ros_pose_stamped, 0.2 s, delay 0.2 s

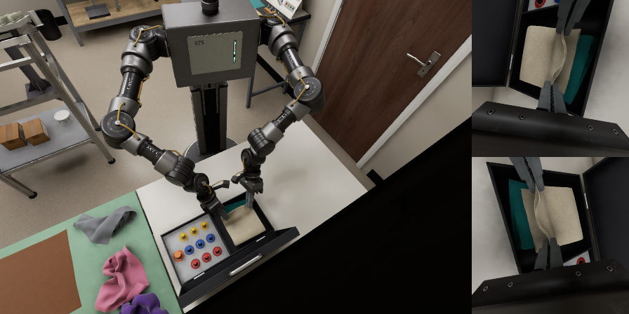R 679 -93 896, 42 42 -80, 82 19 53, 3. L 652 15 896, 57 -17 -80, -82 -20 -54, 3. Base. Camera 995 -181 1835, -52 18 -84, 26 96 5
right_pose: {position: {x: 0.6785, y: -0.0935, z: 0.8962}, orientation: {x: 0.554, y: 0.771, z: 0.311, w: 0.050}}
right_gripper: {position: 0.0025}
left_pose: {position: {x: 0.6520, y: 0.0146, z: 0.8960}, orientation: {x: -0.720, y: 0.619, z: -0.287, w: 0.126}}
left_gripper: {position: 0.0026}
base: {forward: 0.0000, left: 0.0000, turn_left: 0.000}

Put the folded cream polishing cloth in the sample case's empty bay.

right_pose: {position: {x: 0.6770, y: -0.0943, z: 0.8918}, orientation: {x: 0.551, y: 0.770, z: 0.316, w: 0.055}}
right_gripper: {position: 0.0000}
left_pose: {position: {x: 0.6500, y: 0.0139, z: 0.8907}, orientation: {x: -0.719, y: 0.618, z: -0.290, w: 0.127}}
left_gripper: {position: 0.0000}
base: {forward: 0.0001, left: 0.0000, turn_left: 0.000}
